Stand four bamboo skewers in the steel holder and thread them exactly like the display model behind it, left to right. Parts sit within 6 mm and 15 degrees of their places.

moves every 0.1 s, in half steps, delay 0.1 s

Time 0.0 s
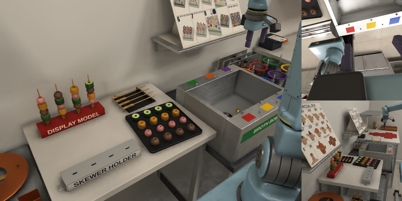C535 R590587461500600500582500558072e591524380

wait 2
R500502500e501492503
Re501482503
Re502474505
Re502470505
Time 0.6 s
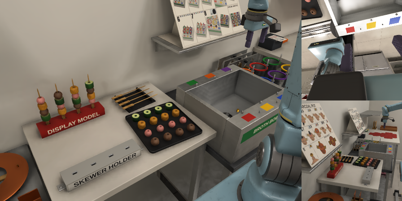C535 R590587461500600500582500558072e591522380

Re502466508
Re502464508
Re501464510
R500500500e502466508
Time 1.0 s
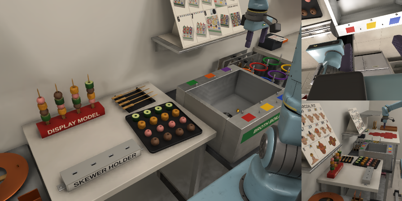C535 R590588461500600500582500558072e592513382

Re502470508
R501498498e502478505
Re501486503
R500498500
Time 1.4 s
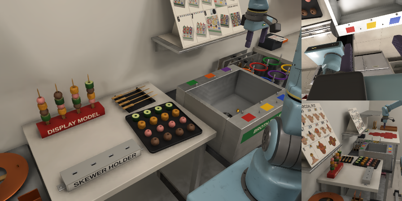C535 R590587461500600500582500558072e592509383

hold
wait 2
B500503500
B500514500
B500527500
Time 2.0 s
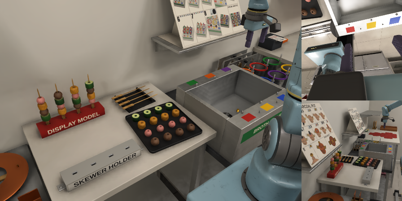C535 R590587461500600500582500558072e592508383

B500533500
B500526500
B500511500
hold
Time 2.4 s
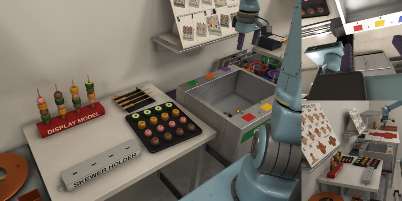C535 R579587454500600501582500558072e582508376

hold
hold
hold
hold
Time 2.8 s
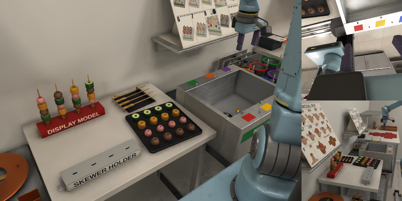C535 R580587454500600500582500558072e582508377

R481514506496510498460
R458530511494520499460
R433546518490530497460
R419552520488536496460
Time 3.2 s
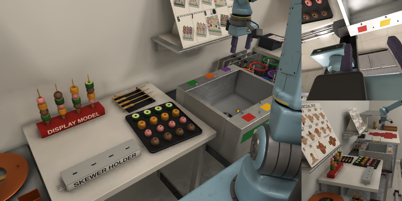C535 R572593456501600496589501546051e581510383

R413558521487540495464
R412560523486540497500
R412558523486540497500
R412558523487540495500
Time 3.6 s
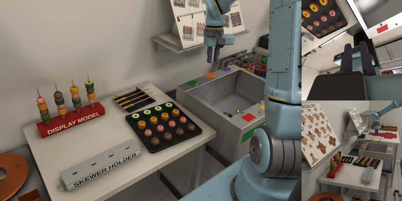C535 R555604461501599486598502522015e577515396

R411560522487542495500
R411560522486542497500
R412558523488540498500
R411558522488540496500
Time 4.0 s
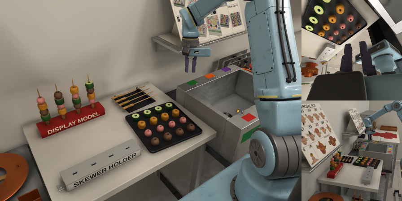C535 R536617465499597476600499491015e568525411

R410560524487540495500
R410560524486542497500
R411560525486542497500
R411558525486540497500
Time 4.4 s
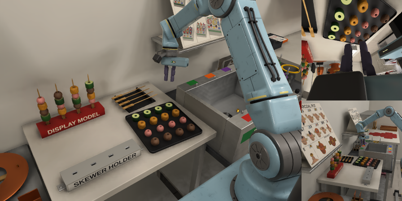C535 R514632471493594466591492458015e553543426

R410560524488540496500
R411560525488540496500
R411558525486540497500
R413558526486540497500
